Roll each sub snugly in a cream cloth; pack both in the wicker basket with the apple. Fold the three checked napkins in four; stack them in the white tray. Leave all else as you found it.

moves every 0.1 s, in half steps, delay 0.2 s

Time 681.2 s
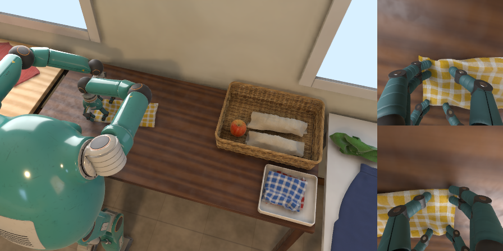C554 R393816489500600500401500513034t500474645i512525647m488525646e456736454 L397817516500600501599501487034t500526645i512475646m488475646e338722490

R500498508 L500498508
R500502506 L500504506i500501500
R501506502 L501508502
R500508500 L500508500
R500506500 L500506500
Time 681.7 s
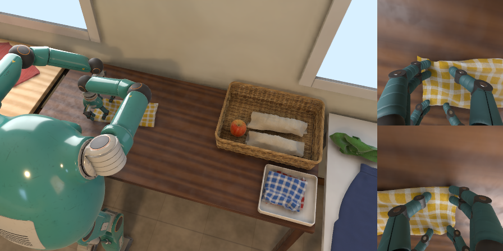C554 R393815490500600500401500513034t500474645i512525647m488525647e455735455 L397816517500600500599500487035t500526645i512474647m488475646e338721490

hold
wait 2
R502504499t500505500i500495500m500495500 L502504499t500496500i500505500m500505500
R504504499 L504504499
Rt500505500 L504504499i500505500
R506502498t500505500i500495500m500496500 L504504499t500496500i500505500m500505500
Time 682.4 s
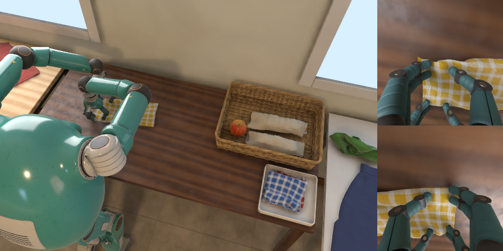C554 R393816490500600500401500512033t500474645i512524647m488525646e455736454 L397817517500600501599501487033t500526645i512476647m488475646e339722489

R506502498t500505500i500495500m500496500 L504504499t500496500i500505500m500504500
Rt500505500i500495500m500496500 L506502498m500504500
R504502501t500505500i500495500m500496500 Lt500496500i500504500m500504500
R506502500t500505500i500495500m500496500 L504502501t500496500i500504500m500504500
Rt500505500i500495500m500496500 L504502501t500496500i500504500m500504500
